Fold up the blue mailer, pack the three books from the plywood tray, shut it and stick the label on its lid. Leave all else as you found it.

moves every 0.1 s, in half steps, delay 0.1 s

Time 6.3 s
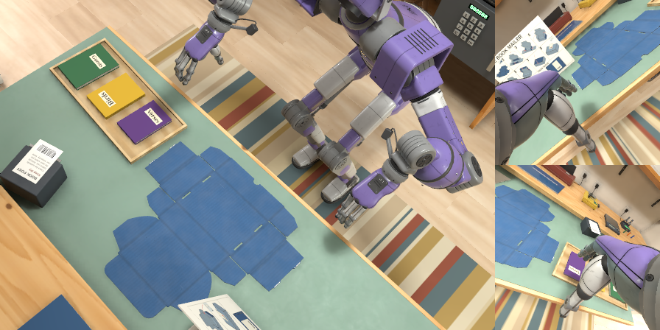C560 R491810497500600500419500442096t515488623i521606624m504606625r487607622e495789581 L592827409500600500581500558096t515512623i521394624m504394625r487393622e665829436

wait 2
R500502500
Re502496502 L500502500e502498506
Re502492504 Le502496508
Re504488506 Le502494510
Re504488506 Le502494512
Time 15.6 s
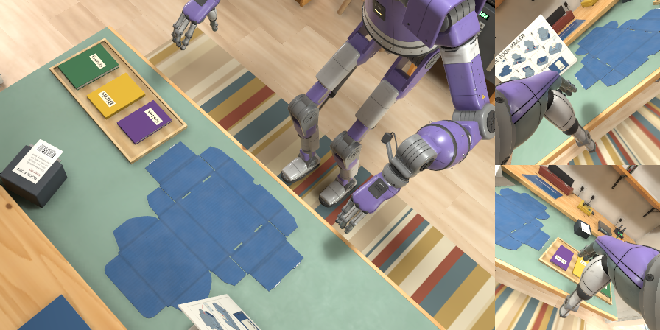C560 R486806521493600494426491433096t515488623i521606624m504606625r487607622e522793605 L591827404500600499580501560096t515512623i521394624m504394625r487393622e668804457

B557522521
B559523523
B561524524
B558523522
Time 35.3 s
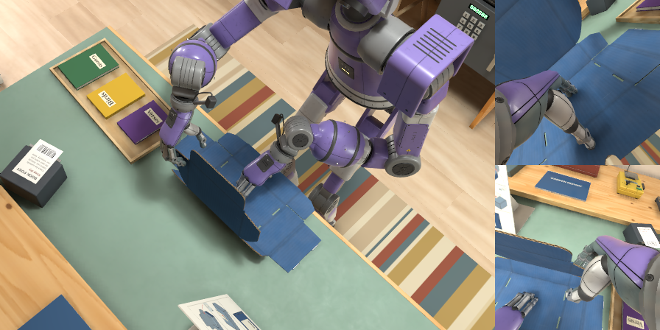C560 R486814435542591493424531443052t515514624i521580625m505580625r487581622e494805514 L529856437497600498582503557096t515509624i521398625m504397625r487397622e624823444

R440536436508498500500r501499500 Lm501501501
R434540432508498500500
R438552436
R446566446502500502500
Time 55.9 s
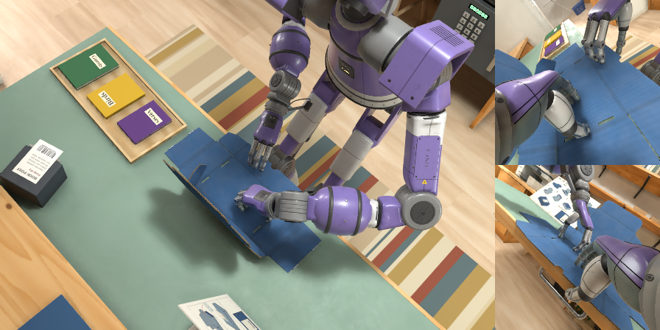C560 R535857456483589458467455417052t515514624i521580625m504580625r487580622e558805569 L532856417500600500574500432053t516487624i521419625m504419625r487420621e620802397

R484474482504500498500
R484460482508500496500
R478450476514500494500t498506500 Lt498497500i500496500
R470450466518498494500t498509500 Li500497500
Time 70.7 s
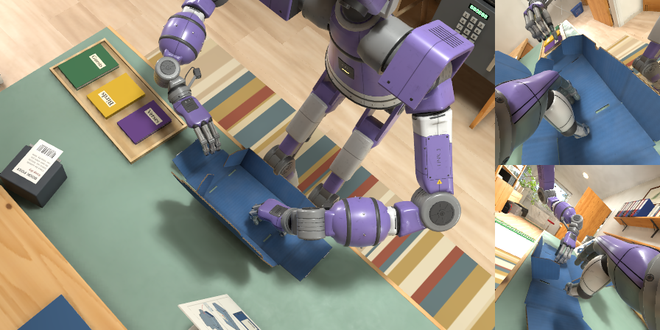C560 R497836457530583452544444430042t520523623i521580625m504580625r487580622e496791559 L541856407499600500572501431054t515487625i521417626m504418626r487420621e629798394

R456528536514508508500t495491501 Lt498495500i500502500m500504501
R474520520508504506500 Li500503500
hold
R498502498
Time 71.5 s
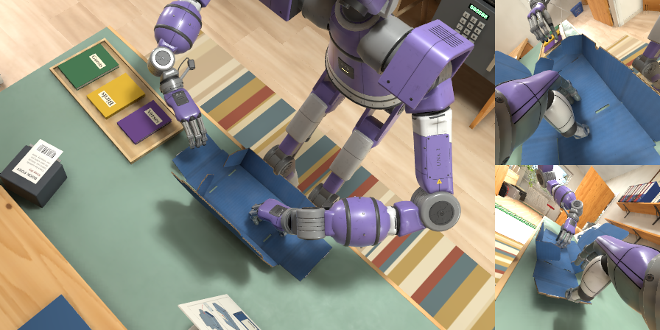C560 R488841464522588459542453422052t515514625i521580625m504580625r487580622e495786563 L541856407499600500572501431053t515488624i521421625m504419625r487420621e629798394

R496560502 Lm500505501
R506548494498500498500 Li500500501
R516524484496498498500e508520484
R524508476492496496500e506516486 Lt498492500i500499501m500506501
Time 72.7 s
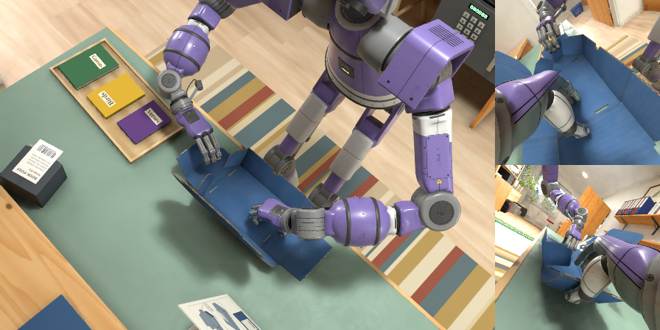C560 R499848455532581451543441432055t515511625i521580625m504580625r487580622e501799554 L541856407499600500572501431053t515488625i521420625m504419626r487420621e629797394

R522450476496500498500t500504499
R530448470494500496500e494492502
R538454464490500494500t501506499e498502494 L508528496500500498500
R544462458488500492500t501506500e506514488 Lm501507500
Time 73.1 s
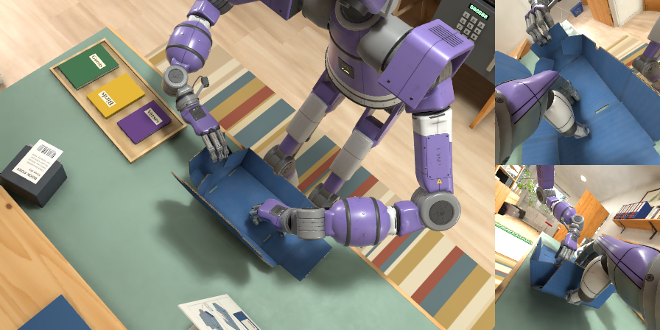C560 R504837450533579448543439434055t514511624i521580625m504580625r487580622e499797556 L541856407499600500572501431053t515487624i521419625m504419625r487420621e629797394

R548476454488500490500e514528478 L506528498i499499500
R550488450486500490500e522536472 L506528498t498491500
R550504450486500490500t501504500 Lm500507500
R536508464
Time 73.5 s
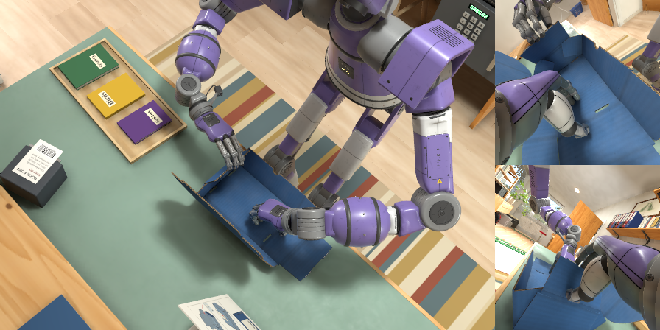C560 R514832440538571441538430440052t515514624i521580625m504580625r487581622e501802552 L541856407499600500572501431052t515487624i521419625m504421625r487420621e629797394

R500500498502500502500t501504500 Lt499491499i500501500
R464494530510500506500t501502501 Lm500504500
R442500548510500506500t501500501 Lm500503500
R438502552508502504500t501498501e480462536
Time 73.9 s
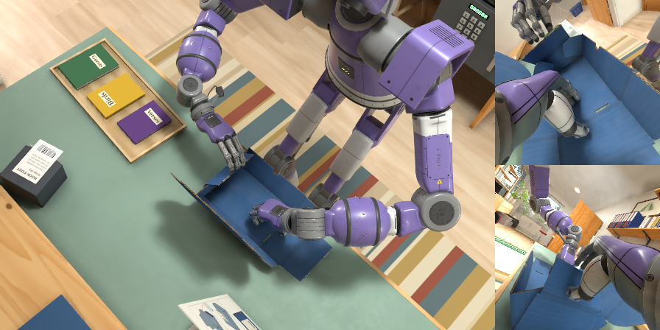C560 R513832442536573443540432438048t515517624i521580625m504580625r487581622e502802551 L541856407499600500572500431051t515487624i521418625m504422625r487420621e629797394

R438488552510506506500t501498500 Lm500502500
R446468542514510508500t500498500 Li500502500
R458454530520514510500t499498499 Lm500501500
R472448516522516512500
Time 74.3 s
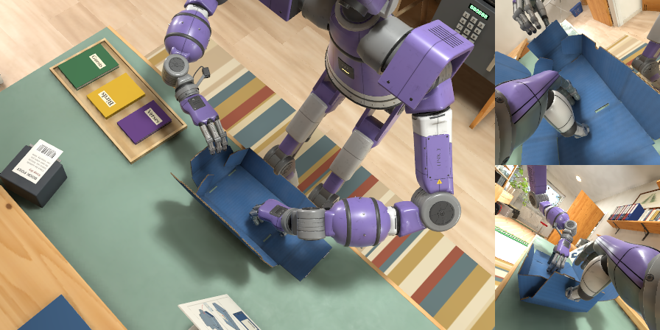C560 R501828453530580447539440431050t516515625i521580625m504580625r487581622e497792560 L541856407499600500572500431051t515486624i521418625m504422625r487420621e629798394

R488442500526518512500t499499500 Li500503501m500500501
R498448490524516512500
R500470492514510506500 Lt499492500i500504501m499499501
R500492496 Li500504500
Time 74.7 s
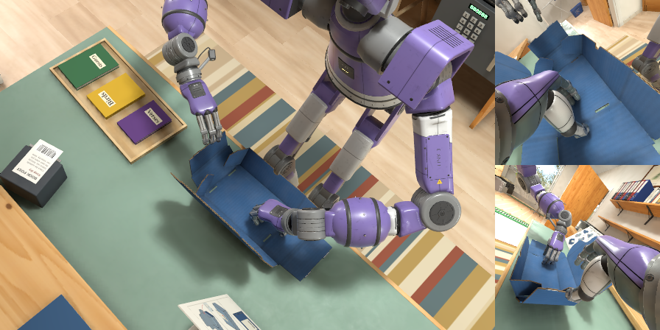C560 R498817454516590459535456417052t515514624i521580625m504580625r487581622e488774564 L541856407499600500572501431050t515486624i521418626m504422625r487420621e629798394

R500500498
Lm500498500
Li500505500
Lt500493500i500504500m500501500r500501500
R514506482504504502500e490498486 L506514498t500492500i500508500m500507500r500507500
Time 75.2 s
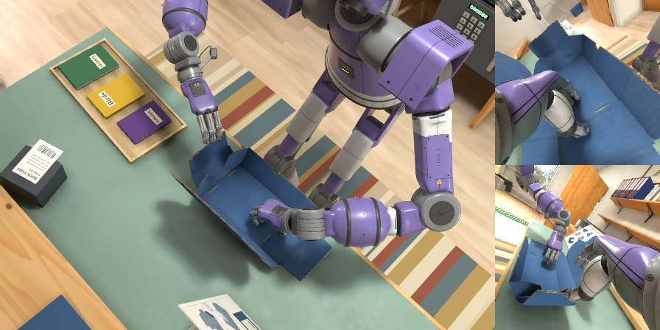C560 R498817454517590460534456417052t515514625i521580625m504580625r487581622e487772564 L541856407499600500572501431050t515486624i521418625m504422625r487420621e629798394

R536508462512510504500e484514468 L508496496t500487500i500512500m500512500r500512500
R552506448516514506500 L508478494502496502500m500512500r500512500
R558510446518518506500 L516468480506486510500t500489500i500511500m500512500r500512500
R560516446520524506500 L530470464510476516500t500492500i500511500m500505500r500505500
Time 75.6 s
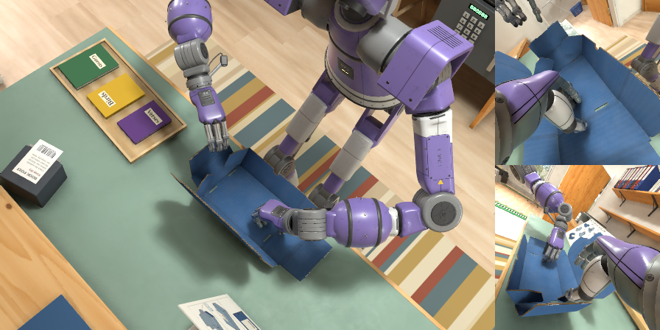C560 R504818447513593465530463412052t515514625i521580625m504580625r487581622e485776558 L542854406499600500573501431030t515475624i521428626m504432625r487430622e630796393

R548522456522526506500 L536474454514472518500t500497500i500506500m500505500r500505500
R538530468524528506500 L538476450514470518500t500497500i500506500r500503500
R532534480524526504500 L538478454512470518500t501488496i500507497m500505498r500503500
R534538482524526504500 L542478456510468518500t500499500i500502500m500501500
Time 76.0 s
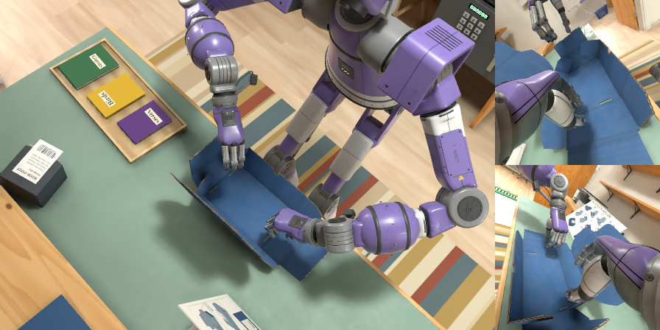C560 R515823438504598480515479403052t515514625i521580625m504580625r487581622e488794542 L549848398487599508584516447015t515469624i521437626m504439625r487437622e644790394

R528552476522528504500 L544478458508466516500t500501500
R522572470520530502500 L544480458506466516500
R514584474516526500500 L528490458504470516500t500502501
R510588482510520500500 L508500452504474514500
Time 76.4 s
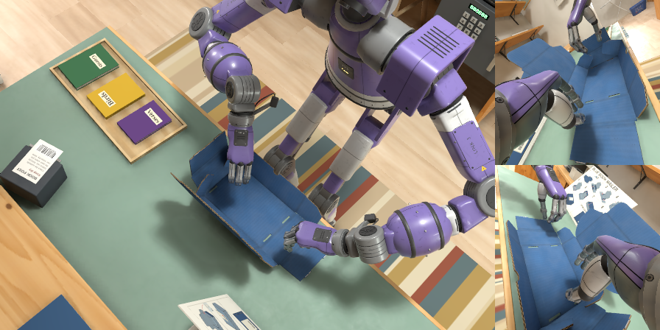C560 R520834434500600495495495400052t515514625i521580625m504580625r487581622e497806529 L557843388472596509591529470011t515466624i521439626m504440625r487439622e657782397

R504586490504510500500 L474516446504482510500e476536506
R502584496 L442532440502488510500e440562498
R498564500 L424538434500492510500
R500536502500500500500 L424538440500492508500
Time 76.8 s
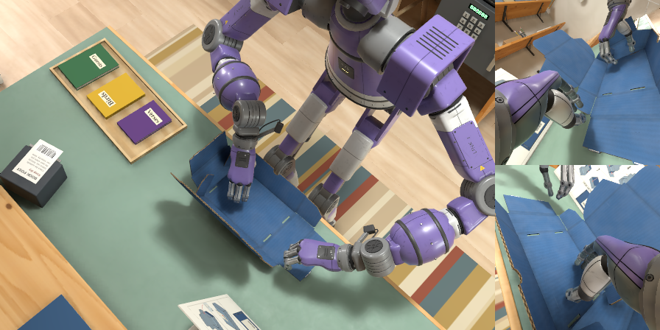C560 R521852431500600500485500401052t515514625i521580625m504580625r487581622e505812527 L552845377463592507591538484012t515467625i521439626m504440625r487439622e654788399

R500522500 L438538472500492508500
R500524502 L456540506500490510500
R500526504t501501500 L476528514
Ri500502501 L492512506500496502500
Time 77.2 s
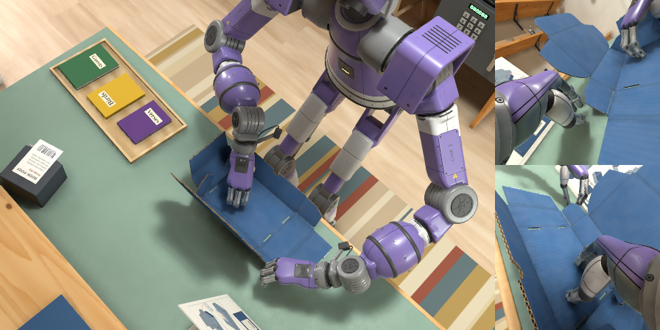C560 R521856431500600500485500401053t514512624i521579625m504580625r487581622e506812527 L538853370456590505589544490012t515467625i521439626m504440625r487439622e639800401

Rm501501501
Rt502503500
L502498500500500502500
Ri500504501 L518496514502500512500
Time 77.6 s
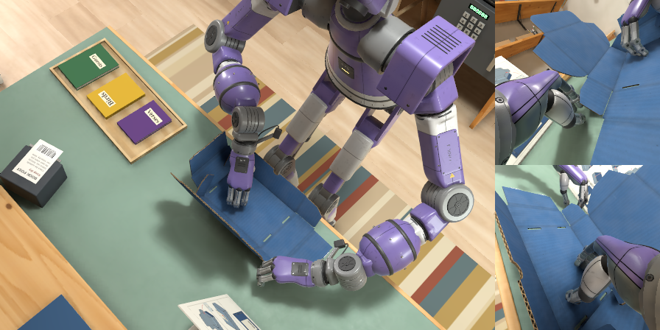C560 R521856431500600499485499401053t514511624i521578625m504580625r487581622e506813528 L537855371455589504589545492012t515467625i521439626m504440625r487439622e639801402

Rt502504501m500501501 L534490530502502522500
Rt502505501i499504500 L538482542502504522500
Ri499505500 L530474546502506514500
Rt503505501 L516474550502508508500i500501500
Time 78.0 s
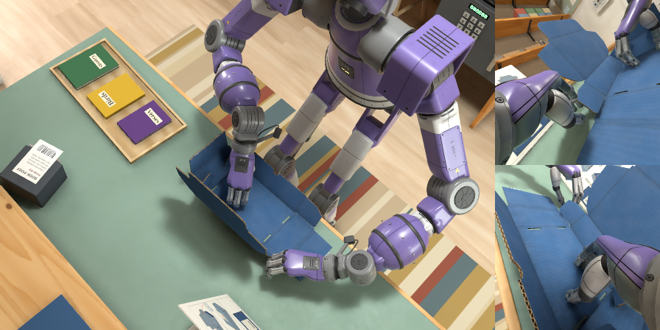C560 R521856431500600499485499401053t514512624i521579626m504580625r487581622e506813528 L543852377445583506583556491012t515467625i521439626m504440625r487439622e646804409

Ri500504500 L502476554500510504500e528486506
L488482556500508498500
Rt503506500 L478488556500502492500
L470496550500490490500i500499500
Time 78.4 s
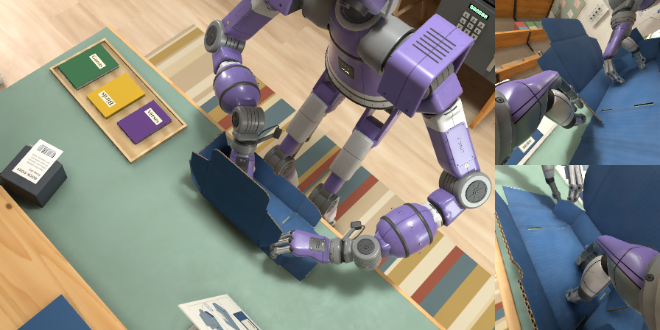C560 R521856431500600500485500401054t514512625i520581625m504580625r487581622e506812527 L544847388443582509580558487011t515467625i521441625m504440625r487439622e652801411

L462504544500478488500
Rt502506499i501498500m500499500 L460500544498478494500e494482472
Rt502510499i501494500m500498500 L474498524498480500500i500498500e496530532
Rt502514498i501490499m500496499 L484504512500482500500e494564580
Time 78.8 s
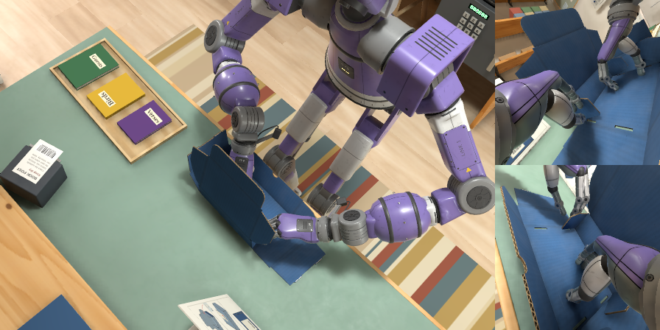C560 R521856431500600500485500401054t514513624i520584625m504580625r487581622e506812527 L538847397448585502585552497011t515467625i521441625m504440625r487439622e652796405

L486508504500482496500e486560584
Rt503513499i500492500 L482508506498480496500
Rt503510499i500494500m500500501 L478510508500474496500i501499500
Rt503507500i500496500m500501501 L474514508500466496500
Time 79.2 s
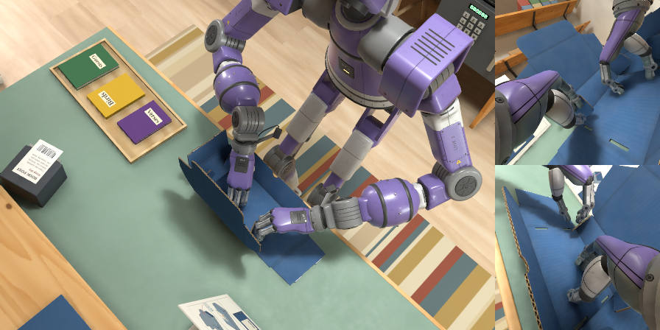C560 R521856431500600500485500401049t512514624i521580625m504577624r487581622e506812528 L534848400449586495585552508012t515467625i521440625m504440625r487439622e650809423

Rt503505500i500498500m500502500 L468518506500462496500
Rt503503501 L470520504500464494500
Rt503502501i500499501m500502501 L478514500500476496500i500499501e448520570
L490506500e484506516
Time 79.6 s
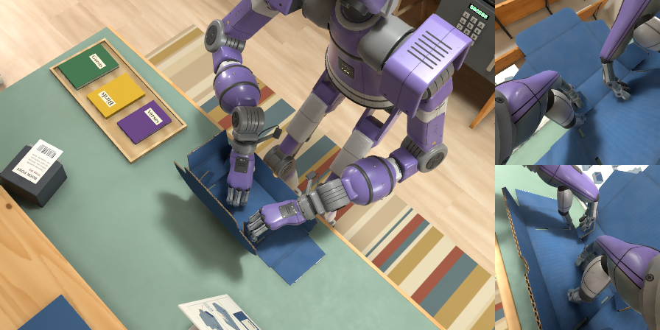C560 R521856431500600500485500401049t512515623i520580625m504578624r487581622e506812527 L529851401454587484582549530012t515467625i522440625m504440625r487439622e636821450

Rt503501501m500501501 L512488500500498496500e514496492
Ri501500500 L534472504504500492500
Rt503501500 L550476512506500488500i499499500
Rm500502500 L556486520506500488500
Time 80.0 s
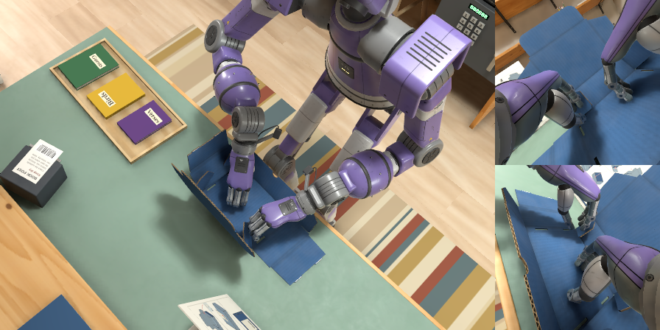C560 R521856430500600499485499401049t512514624i520579625m504578625r487581622e506812527 L532848401458589482582546534012t515467625i522439626m504440625r487439622e637820452

Ri500501500 L562494524504498488500i500501500
L562498526504498488500
L538502516504498492500
Rt503500501 L512502504
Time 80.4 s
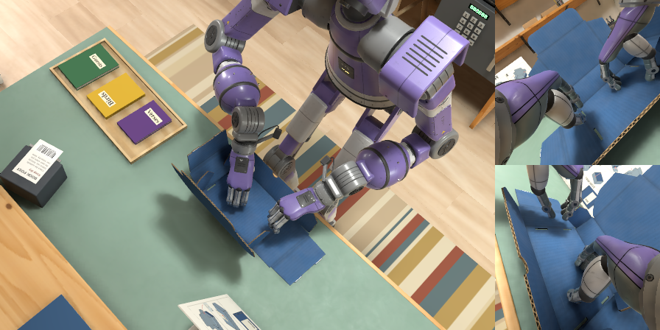C560 R521856431500600499485499401050t512514623i521579625m504578625r487581622e506812527 L545846406466593485585537537012t515467625i521439626m504440625r487439622e647816456

hold
L498500498
hold
L504494498500502498500t500502500i500498500m500497500r500498500
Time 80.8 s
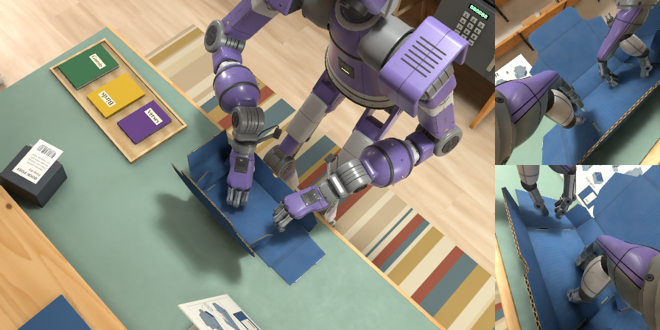C560 R521856431500600500485500401050t512514624i521579625m504579625r487581622e506812527 L547847407467593486585536537011t515467625i521440626m504440625r487439622e648815457

L524464490502510492500t500508500i500492500m500492500r500492500
L546436484504518488500t500513500i500487500m500487500r500489500
L566444506504520490500t500517500i500483500m500484500r500488500e574454448
L572474530502516496500t500513500i500487500m500487500r500487500
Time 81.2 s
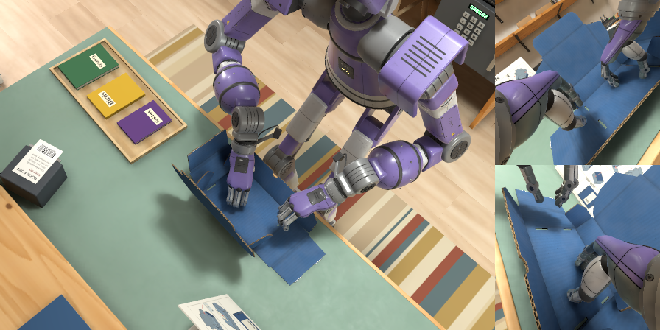C560 R521856431500600500485500401050t512514624i521579625m504579625r487581622e506812527 L552839406471595489589531532025t515473625i521433626m504433625r487432622e654813449

L552516532502508498500
L526550520504502494500
L500574506504498488500
L488578498504496486500
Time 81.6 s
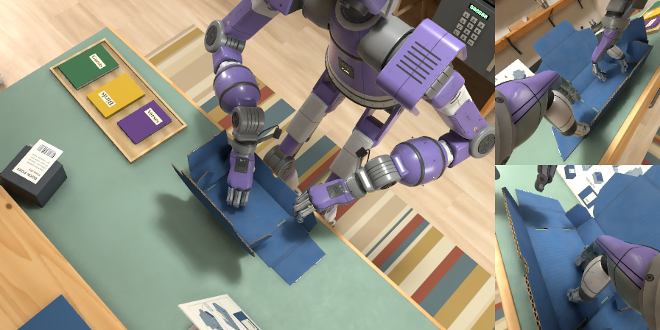C560 R521856431500600500485500401050t512514624i520579625m504579625r487581622e506813527 L563841411473596493592528526051t515486625i521420626m504420625r487420622e666804449

L488552498502498490500
L494520500
hold
hold
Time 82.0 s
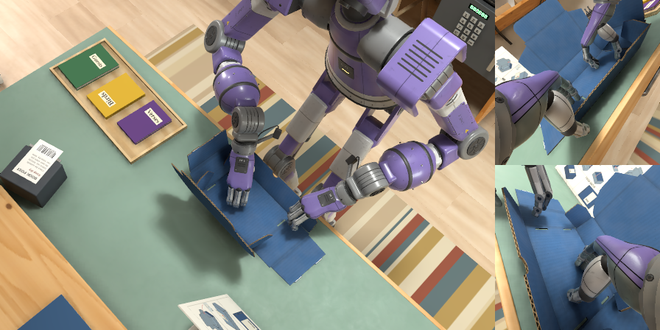C560 R521856430500600500485500401050t512514624i520579625m504579625r487581622e506813527 L562852411480598494594521528051t515486625i521420626m504420625r487420622e661808451

L486492484502514500500
L476486474502530500500
L476486476500538500500
L482490488500536500500
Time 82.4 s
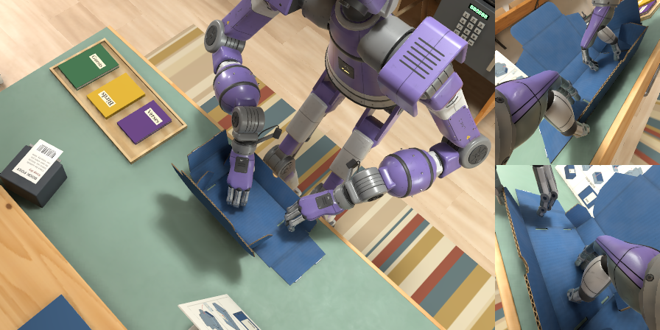C560 R521856431500600500485500401050t512514624i521579625m504579625r487581622e506813527 L559850409479598496596521518051t515487625i521420626m504420625r487419622e661807440

L484492496500536500500e494478420
L484492498500538500500e488478426
L484492500502536500500
L482492502502536500500
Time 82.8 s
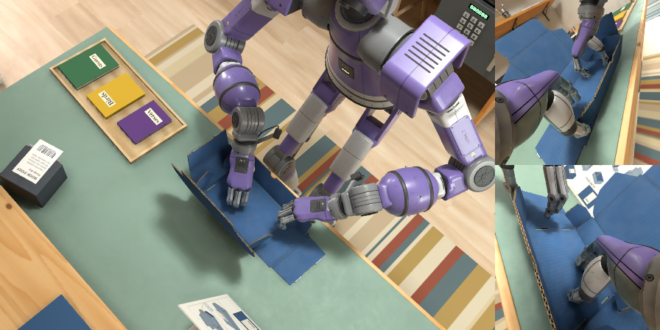C560 R521856430500600500485500401050t512514624i521579625m504579625r487581622e506813527 L556848408479598501597521491052t515487625i521420626m504420625r487419622e660802422

L482492504500538500500t500499499
L482492504500538500500t500498499
L482492504502536500500
L480492506502536500500t500497500
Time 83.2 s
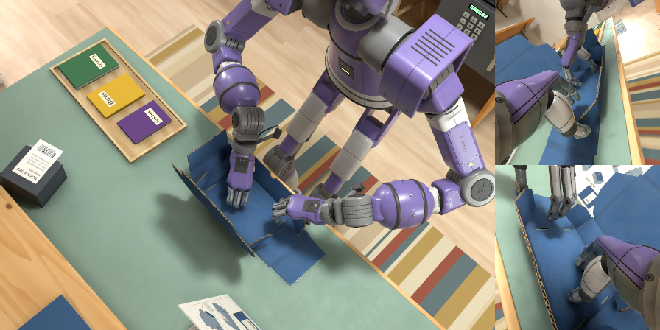C560 R521856430500600500485500401050t512514624i520579625m504579625r487581622e506813527 L552847409481598507592521465053t515489624i521420626m504420625r487419622e654800411

L472492514500536500500
L464490520500536500500t500497500
L460494528500532500500t500496500
L458500536500526500500
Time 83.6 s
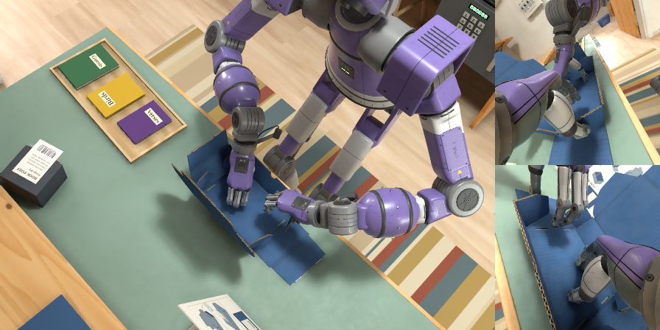C560 R521856430500600500485500401050t512514624i520579625m504579625r487581622e506813527 L547845412483598512579521443053t515488624i521420626m504420625r487419622e644802405

L460508546502516500500
L468514550t499497500
L484520552500502500500
L496520546500500500500
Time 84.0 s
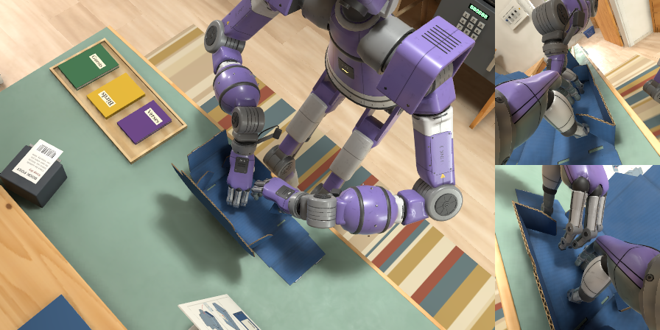C560 R521856430500600500485500401050t512514624i521579625m504579625r487581622e506813527 L540846421485598514571521433051t515486624i521420626m504420625r487419622e634806405

L500502512506496506500
L504478472512490512500t501499500r500498500
L514468444516488518500t501500500r500498500
L522470436518488522500
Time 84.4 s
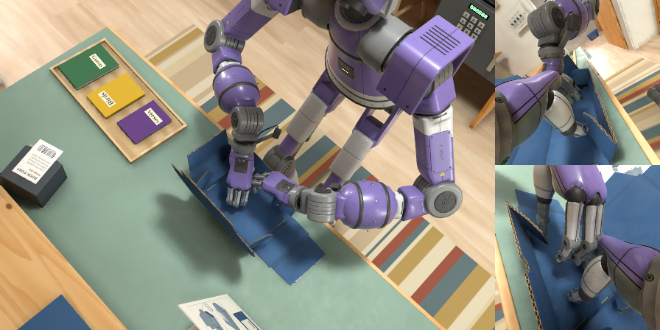C560 R521856431501600500485500401050t513514624i521579625m504579625r487581622e505812527 L539846424479596518572527436049t514484624i521420626m504420625r488420622e637807408

L530474428518486522500t501502500
L538478424516484520500r500501500
L544482422510482514500
L552484418506480508500
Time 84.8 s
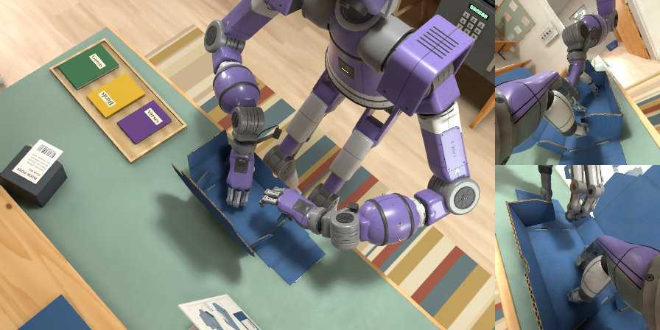C560 R521856430500600500485500401050t513514624i521579625m504579625r487581622e506813527 L545839410463589526572546448050t515486624i521420626m504420625r488419622e646803408

L554492422506484510500
L552504428510488516500
L550518436514494522500
L552528438516498528500
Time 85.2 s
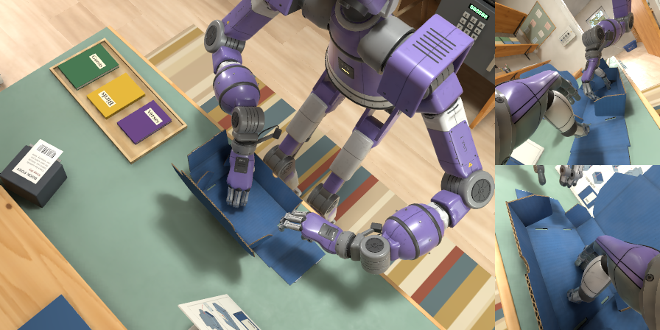C560 R521856431500600500485500401050t513514624i521579625m504579625r487581622e506813527 L555837394452584526573555460051t515486624i521420626m504420625r488419622e653800411

L552532440516500530500
L546530448514500528500
L528520468510502518500
L508510488504502506500
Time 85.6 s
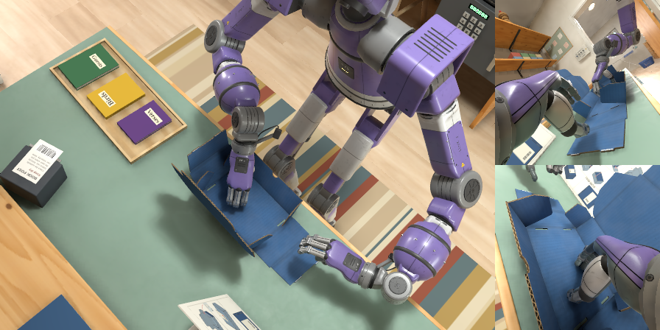C560 R521856430500600500485500401050t513514624i521579625m504579625r487581622e506813527 L566842382435568534560573468051t515486624i521420626m504420625r488420622e646805412

hold
hold
hold
hold
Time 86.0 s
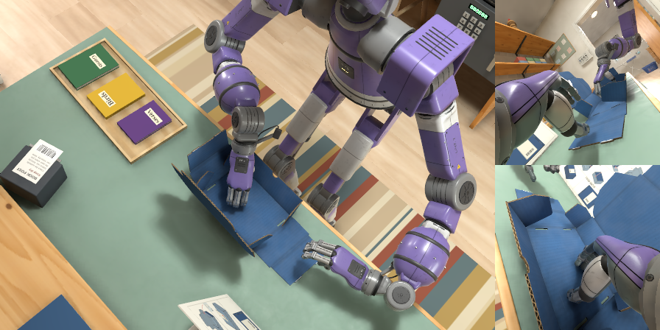C560 R521856430500600500485500401050t513514624i521579625m504579625r487581622e506813527 L567843381434566536558575469051t515486624i521420626m504420625r488420622e644806411

hold
L498502500
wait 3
L498516500
L498532498
L500540498
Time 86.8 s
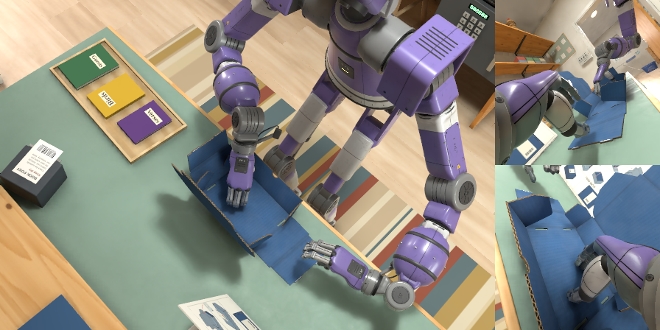C560 R521856430500600500485500401050t513514624i521579625m504579625r487581622e506813527 L566844381434566536558575469051t515486624i521420626m504420625r488420622e644806411

L500536500
L492526506
L486510512
L486504514
